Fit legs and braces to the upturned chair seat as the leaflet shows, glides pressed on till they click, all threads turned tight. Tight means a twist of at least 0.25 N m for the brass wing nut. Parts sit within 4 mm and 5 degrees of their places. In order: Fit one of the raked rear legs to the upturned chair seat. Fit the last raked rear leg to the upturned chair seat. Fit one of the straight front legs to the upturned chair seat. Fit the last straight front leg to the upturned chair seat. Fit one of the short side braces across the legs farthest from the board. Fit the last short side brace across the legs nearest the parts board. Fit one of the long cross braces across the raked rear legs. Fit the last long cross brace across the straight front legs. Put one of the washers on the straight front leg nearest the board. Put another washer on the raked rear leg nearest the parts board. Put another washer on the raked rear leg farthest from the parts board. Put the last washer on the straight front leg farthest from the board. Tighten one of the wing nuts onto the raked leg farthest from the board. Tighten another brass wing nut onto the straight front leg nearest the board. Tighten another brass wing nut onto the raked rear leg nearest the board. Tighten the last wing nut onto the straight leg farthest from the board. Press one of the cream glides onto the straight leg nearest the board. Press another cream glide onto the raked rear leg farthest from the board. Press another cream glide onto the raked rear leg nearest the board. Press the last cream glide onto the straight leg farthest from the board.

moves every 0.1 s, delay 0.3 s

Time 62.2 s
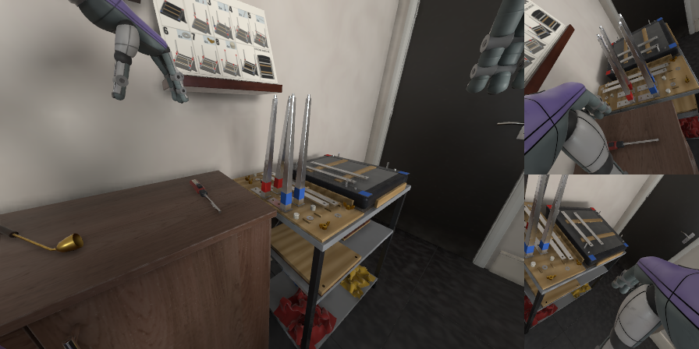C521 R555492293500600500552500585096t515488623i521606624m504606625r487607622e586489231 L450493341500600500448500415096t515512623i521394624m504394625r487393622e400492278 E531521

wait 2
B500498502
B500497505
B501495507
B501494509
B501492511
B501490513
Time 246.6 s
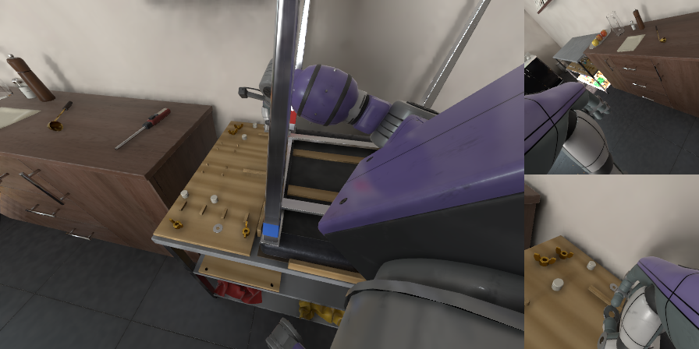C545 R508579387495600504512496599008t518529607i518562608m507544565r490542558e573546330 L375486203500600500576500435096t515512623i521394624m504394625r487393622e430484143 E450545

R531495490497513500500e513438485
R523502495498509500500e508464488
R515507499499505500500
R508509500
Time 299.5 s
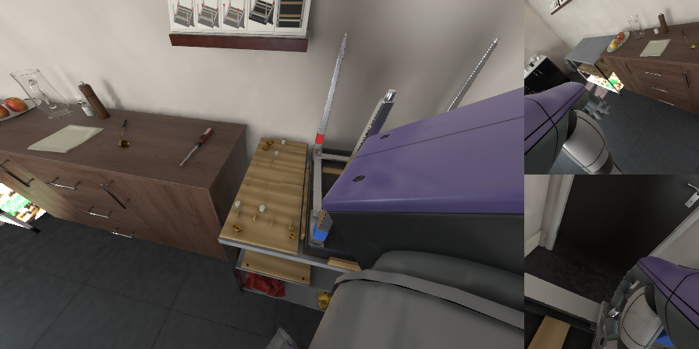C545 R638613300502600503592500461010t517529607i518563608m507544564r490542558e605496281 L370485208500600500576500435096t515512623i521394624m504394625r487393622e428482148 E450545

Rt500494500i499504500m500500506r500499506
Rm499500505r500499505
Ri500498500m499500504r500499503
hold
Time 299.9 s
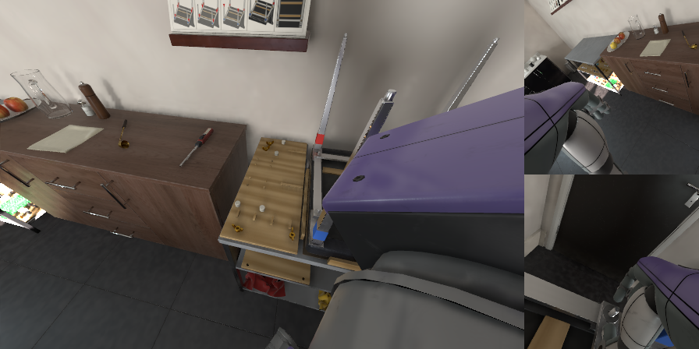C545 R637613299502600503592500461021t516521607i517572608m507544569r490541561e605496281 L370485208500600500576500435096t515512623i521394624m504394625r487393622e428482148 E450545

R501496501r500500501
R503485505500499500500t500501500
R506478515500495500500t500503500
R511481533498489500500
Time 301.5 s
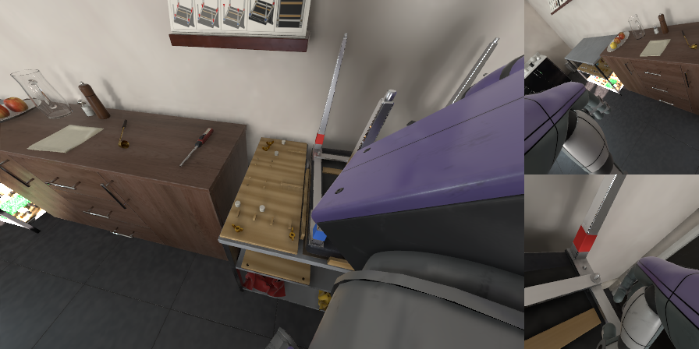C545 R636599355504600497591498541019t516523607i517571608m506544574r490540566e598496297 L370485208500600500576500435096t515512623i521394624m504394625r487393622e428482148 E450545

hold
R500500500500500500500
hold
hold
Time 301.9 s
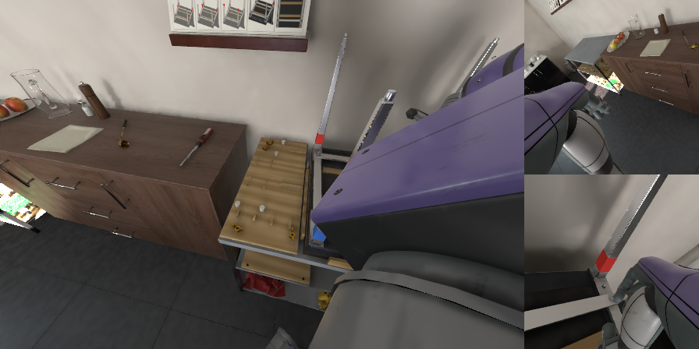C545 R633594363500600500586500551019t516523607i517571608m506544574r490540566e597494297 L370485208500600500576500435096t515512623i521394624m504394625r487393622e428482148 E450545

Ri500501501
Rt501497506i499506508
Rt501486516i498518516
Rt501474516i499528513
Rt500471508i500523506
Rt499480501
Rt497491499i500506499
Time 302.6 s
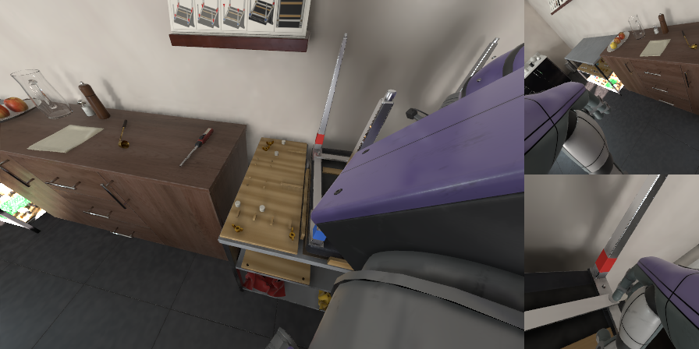C545 R633594363500600500586500551036t518514619i515585622m506544574r490540566e597494297 L370485208500600500576500435096t515512623i521394624m504394625r487393622e428482148 E450545

Rt498496499
hold
Rt500499500
hold
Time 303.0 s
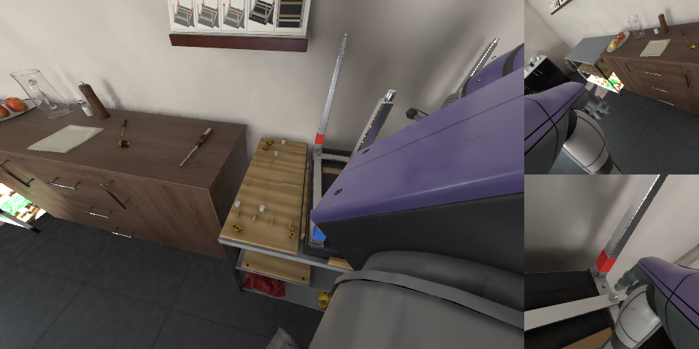C545 R633594363500600500586500551071t515489623i515605624m506544574r490540566e597494297 L370485208500600500576500435096t515512623i521394624m504394625r487393622e428482148 E450545

hold
R490490506500496500500t500510502i500496502
R478480514500491500500t500512502i500490502
R463476520499484501500t500511501i500489502
R452478524498478501500t500510500i500490500
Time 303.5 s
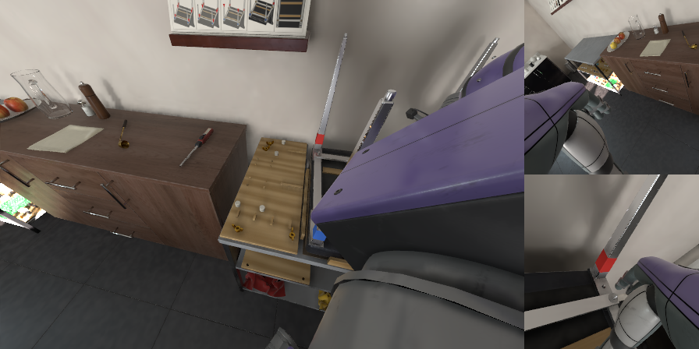C545 R633594363500600500586500551072t515488623i515606624m506544574r490540566e597494297 L370485208500600500576500435096t515512623i521394624m504394625r487393622e428482148 E450545

R445480524497474501500t500509499e496493498
R445483521497472501500t500510500
R447486516497471501500t500511500i500495499
R449488512497471501500t500511500i500490500
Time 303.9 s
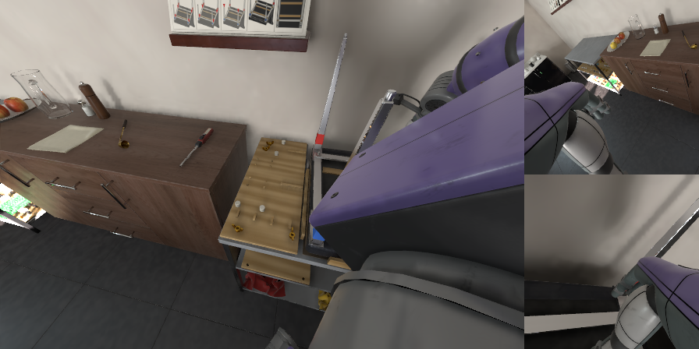C545 R616584372499600498570502572048t515504625i515590627m506544574r490540566e595489296 L370485208500600500576500435096t515512623i521394624m504394625r487393622e428482148 E450545

R452489508497472500500t500510500i500489500
R453491504497472500500t500508500i500489500
R455493501497471500500t500501500
R458494498497471501500t500502500i500494500
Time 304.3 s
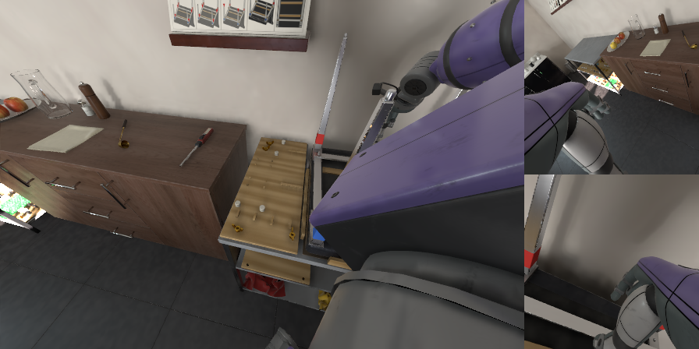C545 R594578378501600493535506593031t515517625i515582626m506544574r490540566e594488296 L370485208500600500576500435096t515512623i521394624m504394625r487393622e428482148 E450545

R461495495498472501500t500501499i500496499
R461497492498471500500t500507499i500493499m500500498r500500498
R463499489498471500500t500501500i500498500m500500501r499500500
R465500487498471501500t500503500i500496500m501500500r500500499
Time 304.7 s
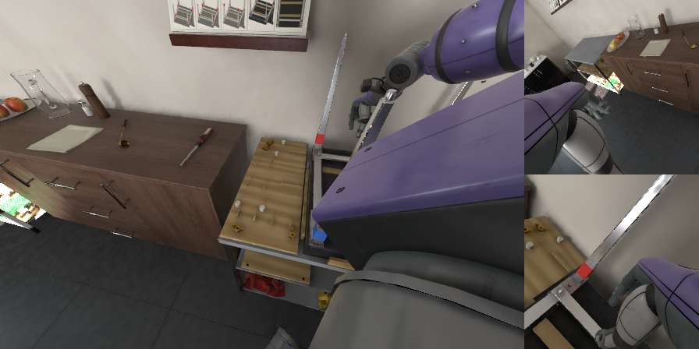C545 R576575378504599490494510599022t515521625i515573626m506544574r490540566e596490295 L370485208500600500576500435096t515512623i521394624m504394625r487393622e428482148 E450545

R467501485499471501500t500498500i500501500m500500502r500500501
R469502484499471501500m500500501
R470505481499471502500r500500501
R471506479498471502500
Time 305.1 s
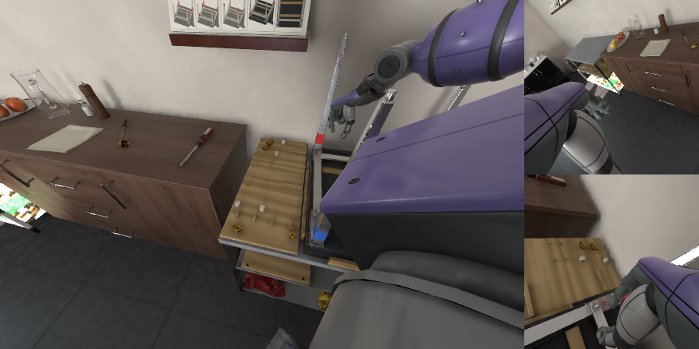C545 R560574373508599491454512588016t515525624i516568625m506544573r490540565e600496295 L370485208500600500576500435096t515512623i521394624m504394625r487393622e428482148 E450545

R473508477498471502500
R475509476498472502500
R476511474498471503500
R477513473497471503500
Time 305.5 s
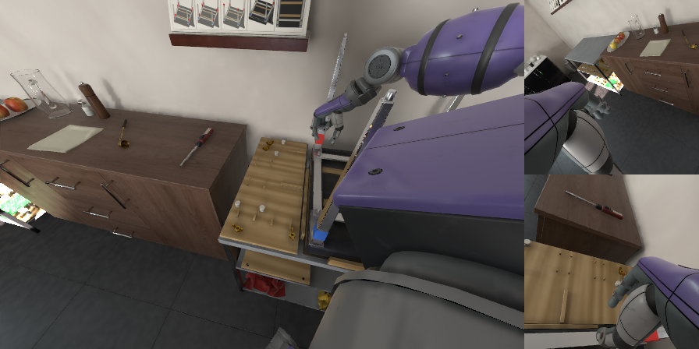C545 R548576365510599493422512561018t515523624i516570625m506544574r490540566e603504296 L370485208500600500576500435096t515512623i521394624m504394625r487393622e428482148 E450545

R479515473497472503500
R479517471496472503500
R481520469495472503500
R483522469495472502500
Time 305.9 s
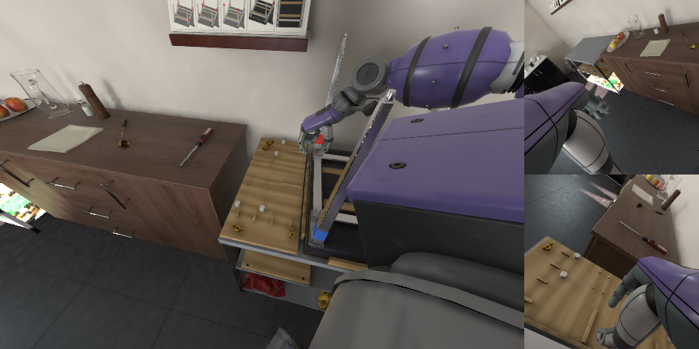C545 R538581355508599494403510524019t515523624i516570625m506544574r490540566e603511299 L370485208500600500576500435096t515512623i521394624m504394625r487393622e428482148 E450545

R484524468495472502500
R485527467495472502500
R486531466495473501500
R487535465494473500500
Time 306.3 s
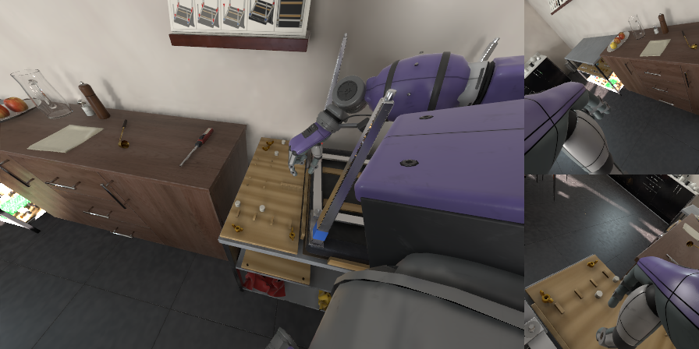C545 R530590341508599491402506482019t515523624i516570625m506544574r490540566e601517305 L370485208500600500576500435096t515512623i521394624m504394625r487393622e428482148 E450545

R489539466495473500500
R491542467495474500500
R493538474497480499500
R496531482498487499500
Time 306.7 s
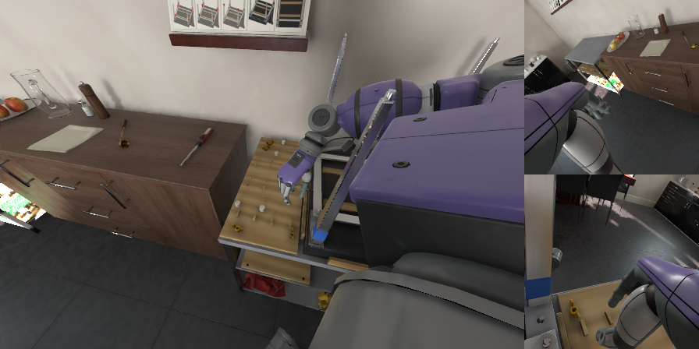C545 R524604327511599487417502445019t515523624i516570625m506544574r490540566e595523315 L370485208500600500576500435096t515512623i521394624m504394625r487393622e428482148 E450545

R498519490500493500500
R500507496500498500500
hold
hold
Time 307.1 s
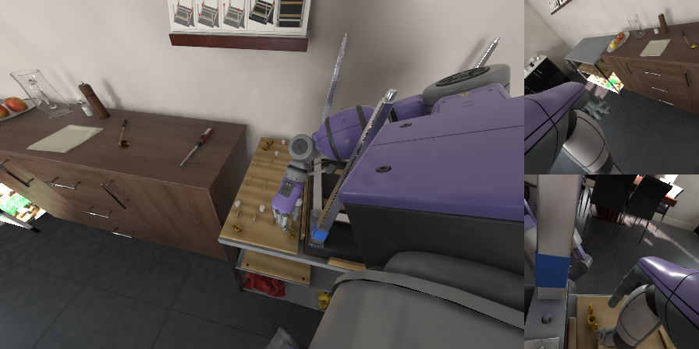C545 R522618317515598486434500425019t515523624i516570625m506544574r490540566e586531324 L370485208500600500576500435096t515512623i521394624m504394625r487393622e428482148 E450545

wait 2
R503505495
R506511491
R505514493
R502514497
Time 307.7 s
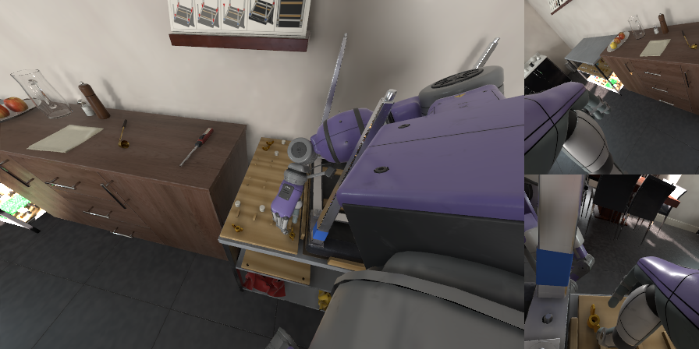C545 R522619316515598486434500425019t515523624i516570625m506544574r490540566e585531325 L370485208500600500576500435096t515512623i521394624m504394625r487393622e428482148 E450545

R500513500
R500510500
R500506500
R500503500
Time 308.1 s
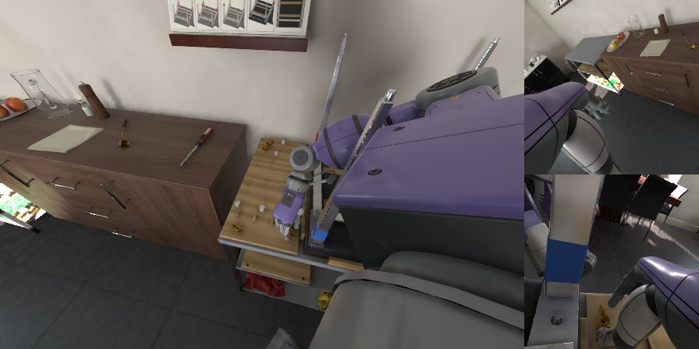C545 R523624314515598486434500425019t515523624i516570625m506544574r490540566e584533325 L370485208500600500576500435096t515512623i521394624m504394625r487393622e428482148 E450545

hold
hold
hold
R500500500t500504500i500496500
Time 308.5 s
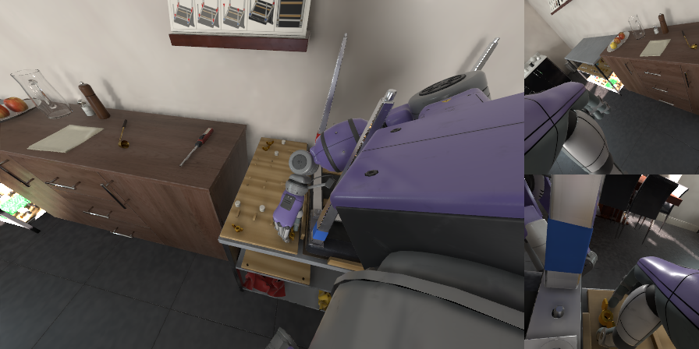C545 R523627314515598486434500425019t515523624i516570625m506544574r490540566e583534326 L370485208500600500576500435096t515512623i521394624m504394625r487393622e428482148 E450545

hold
Rt500504500
Rt500503500i500496500
Rt500503500
Rt500503500i500496500
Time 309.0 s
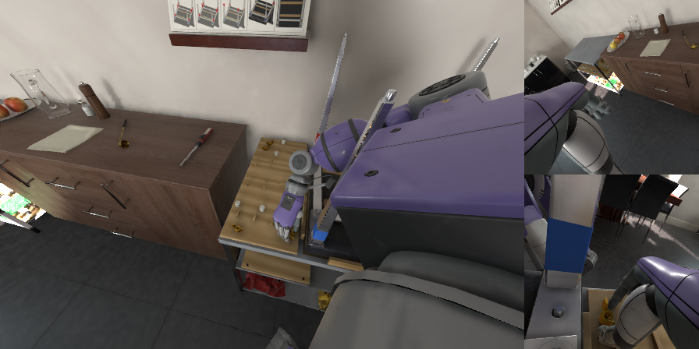C545 R523627314515598486434500425014t515527624i516567625m506544574r490540566e583534326 L370485208500600500576500435096t515512623i521394624m504394625r487393622e428482148 E450545

Rt500503500i500496500
Rt500503500i500496500
Rt499503500i500495500
Rt500502499i500497499
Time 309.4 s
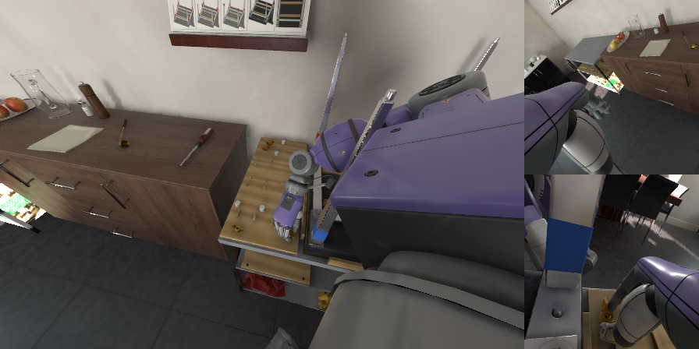C545 R523627314515598486434500425008t515530624i516563625m506544574r490540566e583534326 L370485208500600500576500435096t515512623i521394624m504394625r487393622e428482148 E450545

Rt500506498i501493497m500500498r500500498
Rt501512497i502489496m500500497r500500497
Rt501508498i501493498m500500497r500500497
Rt501504499i500497499m500500497r500500497
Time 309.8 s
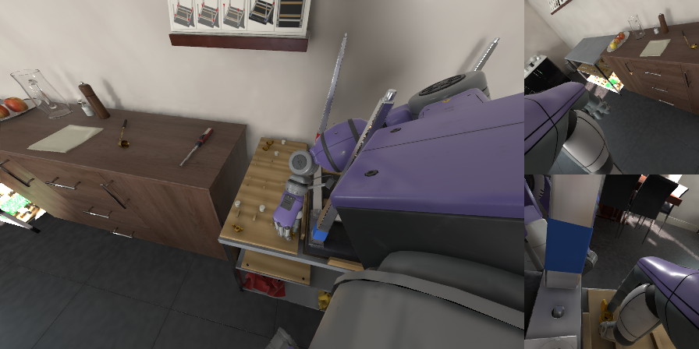C545 R523627314515598486434500425006t515531624i516560625m506544574r490540566e583534326 L370485208500600500576500435096t515512623i521394624m504394625r487393622e428482148 E450545

Rm500500497r500500497
Rm500500497r500500497
Rm500500497r500501498
Rt500502500i500498500m500500499r500501500
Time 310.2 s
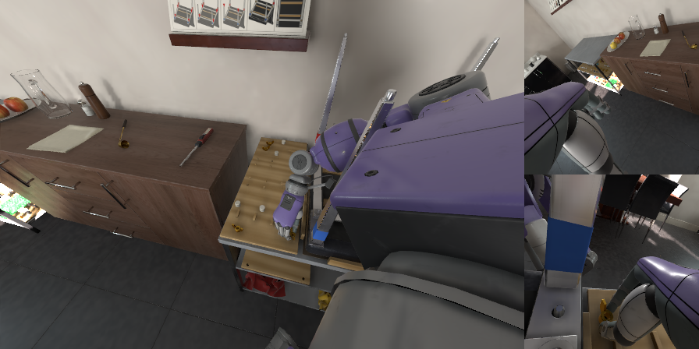C545 R523627314515598486434500425006t515531624i516560625m506544571r490540562e583534326 L370485208500600500576500435096t515512623i521394624m504394625r487393622e428482148 E450545

Rt499500500i500500501m500500502r500500502
Rt500499500i500501500m500500502
Rt500498500i500501499
Rt501498500i500502499
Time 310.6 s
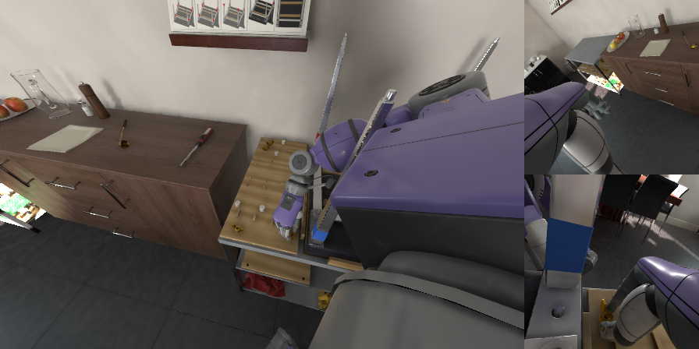C545 R523627314515598486434500425006t515531624i515561625m506544568r490541560e583534326 L370485208500600500576500435096t515512623i521394624m504394625r487393622e428482148 E450545

Rt500497500i499503500
Rt500495500i499508500m500500502r500500502
Rm500499503r500500503
Rt500497500i500505500m500499503r500500503
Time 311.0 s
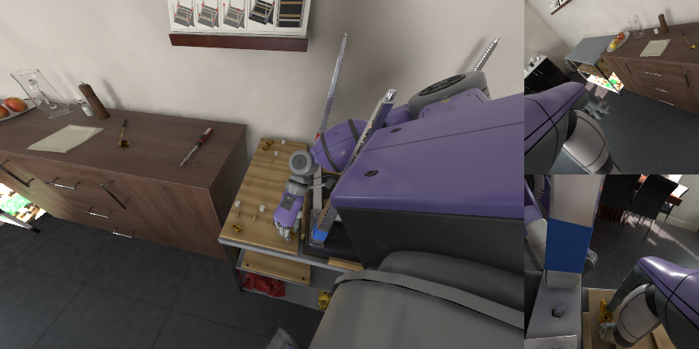C545 R523627314515598486434500425009t515529624i516562625m506544570r490541561e583534326 L370485208500600500576500435096t515512623i521394624m504394625r487393622e428482148 E450545

Rm500500502r500500502
Rt500499500r500500502
Rm500500501
R500498500
R500495500
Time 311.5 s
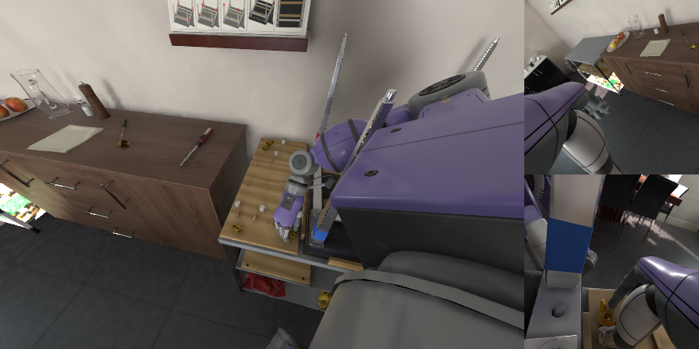C545 R523627314515598486434500425018t515524624i515570625m507544573r490541565e583534326 L370485208500600500576500435096t515512623i521394624m504394625r487393622e428482148 E450545

R500493500
R501493500
R501492500
R500492499
R499492500
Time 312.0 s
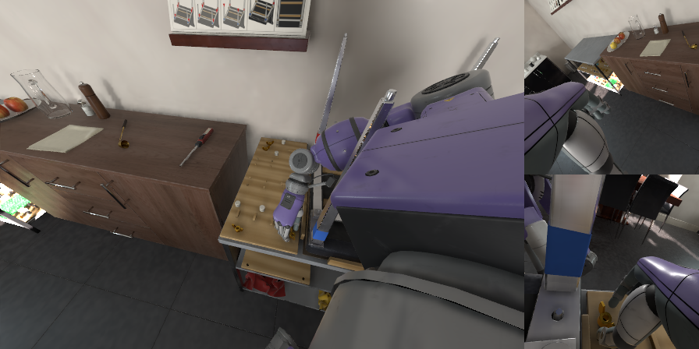C545 R523625314515598486434500425018t515524624i515570625m507543574r490541566e584533325 L370485208500600500576500435096t515512623i521394624m504394625r487393622e428482148 E450545

R499492502
R498492504
R497492504
R497493503
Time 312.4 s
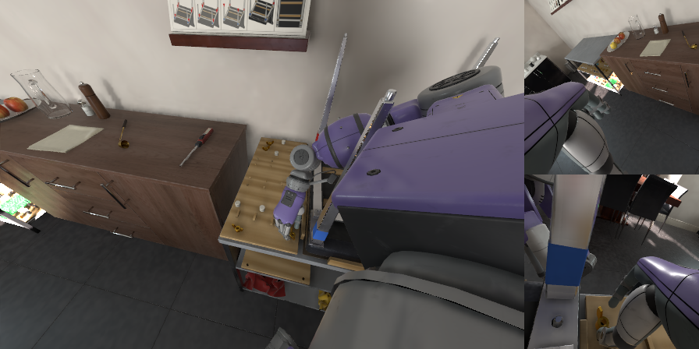C545 R523622314515598487434500425018t515524624i515570625m507543574r490541566e585532324 L370485208500600500576500435096t515512623i521394624m504394625r487393622e428482148 E450545

hold
hold
hold
R503507497500499499500
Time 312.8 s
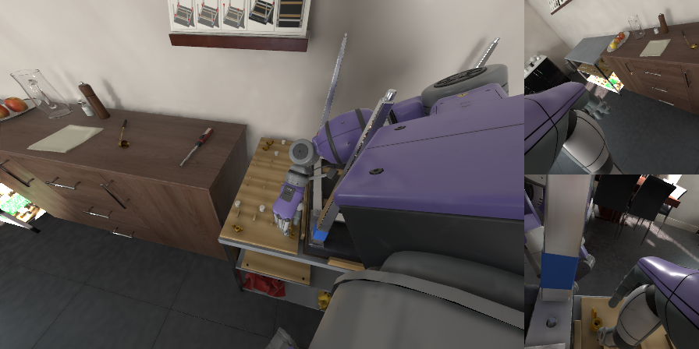C545 R523619315515598487434500425018t515524624i515570625m507543574r490541566e586531324 L370485208500600500576500435096t515512623i521394624m504394625r487393622e428482148 E450545

R505513495
R504516496
R502515499
R500512500
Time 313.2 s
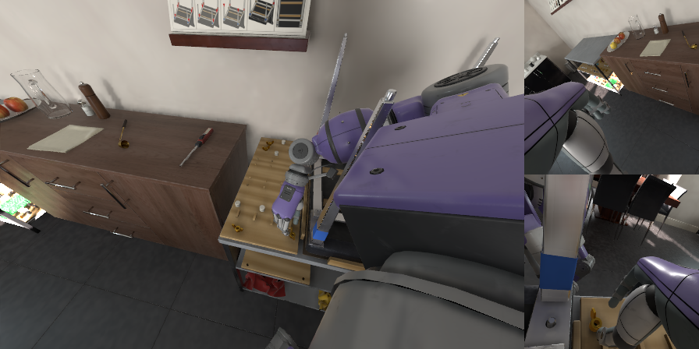C545 R523620315516598487435500424018t515524624i515570625m507543574r490541566e585531324 L370485208500600500576500435096t515512623i521394624m504394625r487393622e428482148 E450545

R500509500
R500506500
R500503500
R500501500
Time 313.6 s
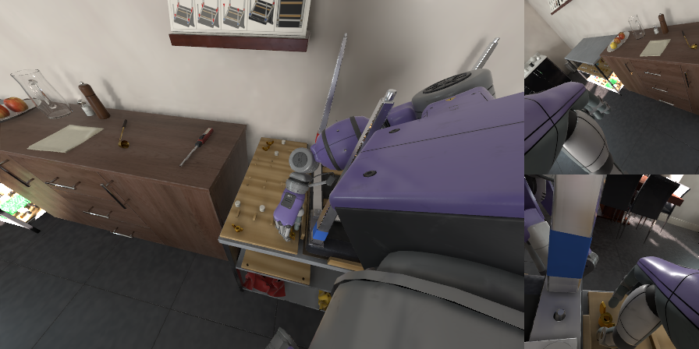C545 R524626314516598486435500424018t515524624i515570625m507543574r490541566e584533326 L370485208500600500576500435096t515512623i521394624m504394625r487393622e428482148 E450545

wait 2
R500496500
R500491500
R500486500
R501485500
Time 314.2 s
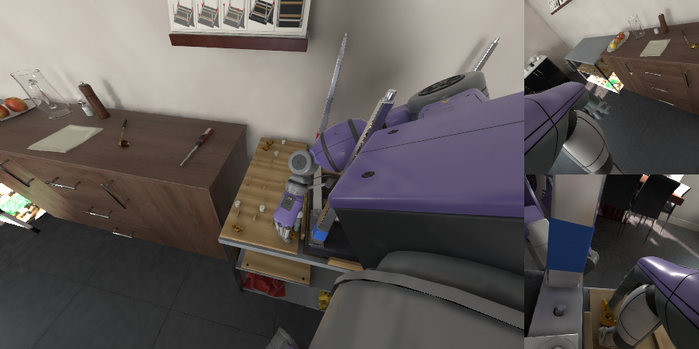C545 R524627314516598487435500424018t515524624i515570625m507543574r490541566e583534326 L370485208500600500576500435096t515512623i521394624m504394625r487393622e428482148 E450545

R500490500
hold
hold
hold
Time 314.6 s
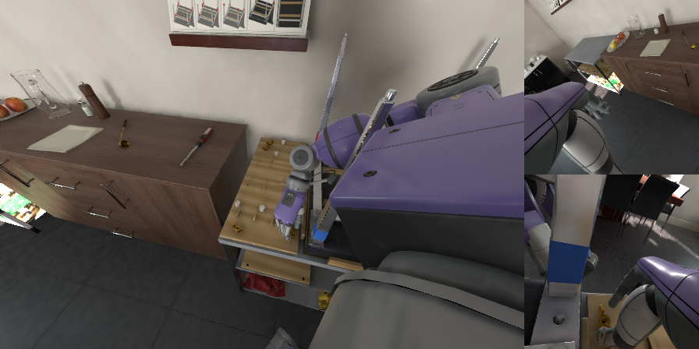C545 R524622314516598487435500424018t515524624i515570625m507543574r490541566e585532325 L370485208500600500576500435096t515512623i521394624m504394625r487393622e428482148 E450545

R500506500499500500500
R500511499
R500513499
R499511500
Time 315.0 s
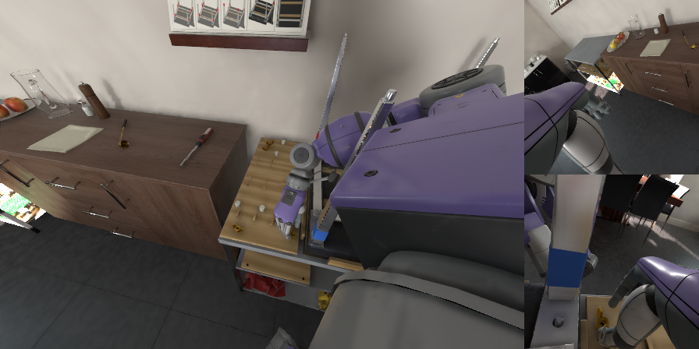C545 R524622314516598487435500424018t515524624i515570625m507543574r490541566e585531324 L370485208500600500576500435096t515512623i521394624m504394625r487393622e428482148 E450545

R499508501
R500504500500501500500
R500502500
hold
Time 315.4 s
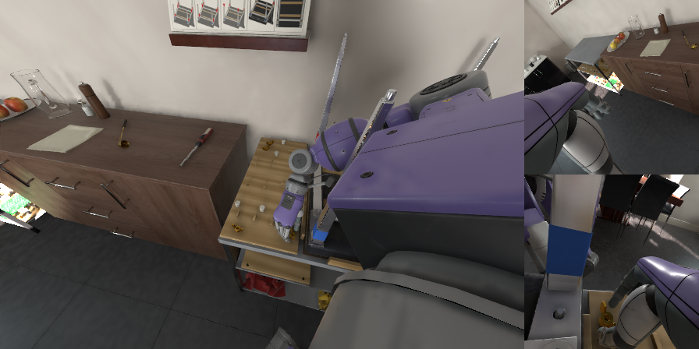C545 R524627314516598486435500424018t515524624i515570625m507543574r490541566e583534326 L370485208500600500576500435096t515512623i521394624m504394625r487393622e428482148 E450545

hold
Rt500504500i500497500
hold
Rt500504500i500496500
Rt500504500i500497500
Rt500504500i500496500
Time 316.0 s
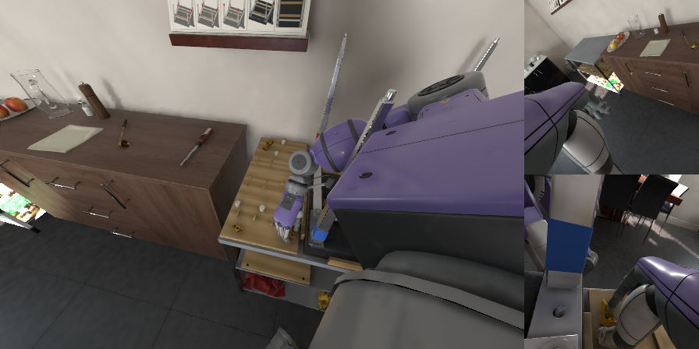C545 R524627314516598486434500425016t515525624i515569625m507543574r490541566e583534326 L370485208500600500576500435096t515512623i521394624m504394625r487393622e428482148 E450545

Rt500504500
Rt500504500i500496500
Rt499504500i500496500
Rt499505500i500496500
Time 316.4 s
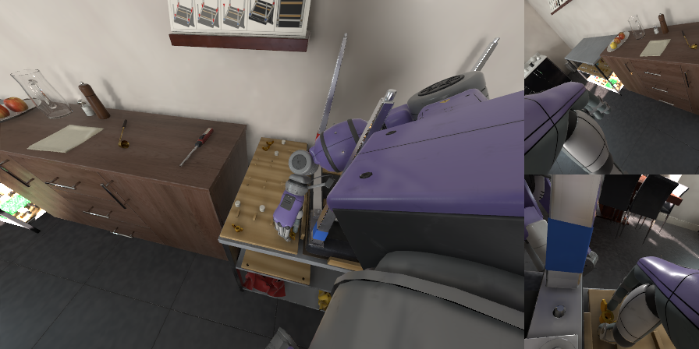C545 R524627314516598486434500425010t515529624i515564625m507543574r490541566e583534326 L370485208500600500576500435096t515512623i521394624m504394625r487393622e428482148 E450545

Rt500502500i500499500
Rt500506498i501495498m500500499r500500499
Rt501511496i502490496m500500497r500500497
hold
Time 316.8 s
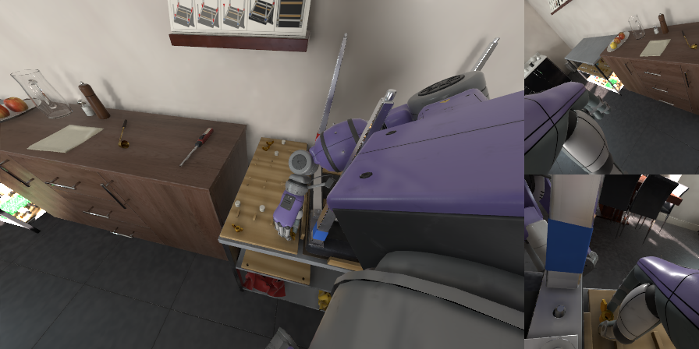C545 R524627314516598486434500425006t515531625i515561626m507543574r490541566e583534326 L370485208500600500576500435096t515512623i521394624m504394625r487393622e428482148 E450545

Rt500506498i500495499m500500497r500500497
Rt500505499i500497500m500500497r500500497
Ri500496499m500500497
Rt500504499m500500497r500500497
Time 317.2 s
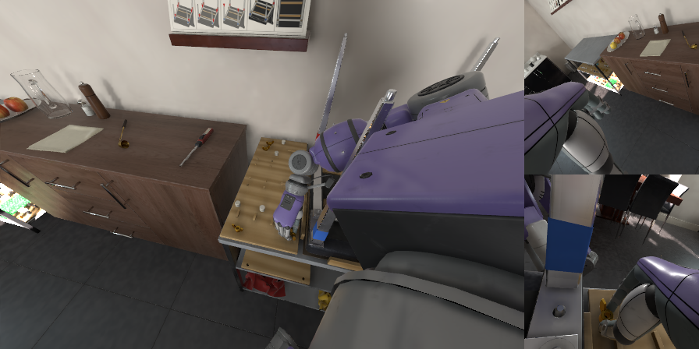C545 R524627314516598486434500425004t516533624i516560625m507544571r490541563e583534326 L370485208500600500576500435096t515512623i521394624m504394625r487393622e428482148 E450545

Rm500500497r500501498
hold
hold
R500498500
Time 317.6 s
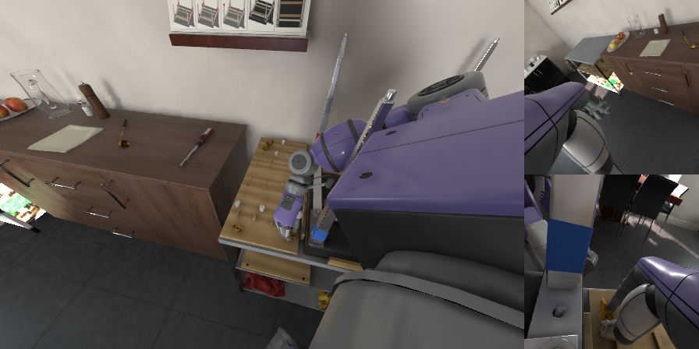C545 R524627314516598486434500425005t515532624i515561625m507544568r490541560e583534326 L370485208500600500576500435096t515512623i521394624m504394625r487393622e428482148 E450545

R500495500
R500492500
R500491500
R500491500
R500492500
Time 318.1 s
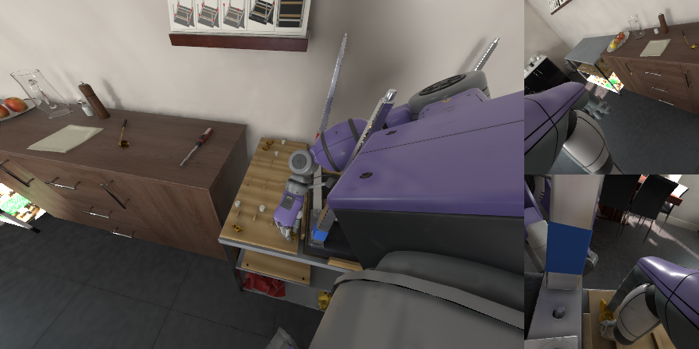C545 R524626314516598486434500425005t515532624i515561625m507544566r490542559e583534326 L370485208500600500576500435096t515512623i521394624m504394625r487393622e428482148 E450545

hold
hold
hold
R498492503500501500500
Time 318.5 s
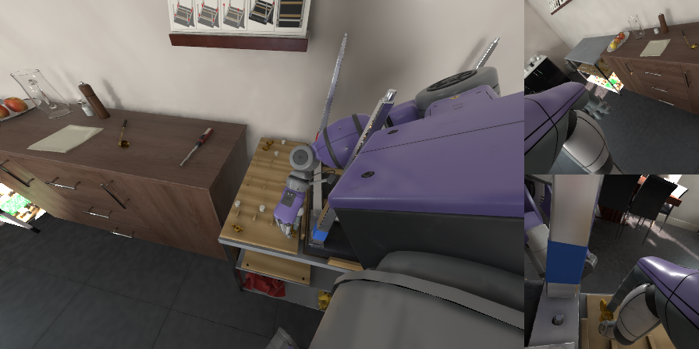C545 R524623314516598486434500425005t515532624i515561625m507544566r490542559e585532325 L370485208500600500576500435096t515512623i521394624m504394625r487393622e428482148 E450545

R495483508500504500500
R490476515501508501500
R485471523501513501500
R483467532502519501500
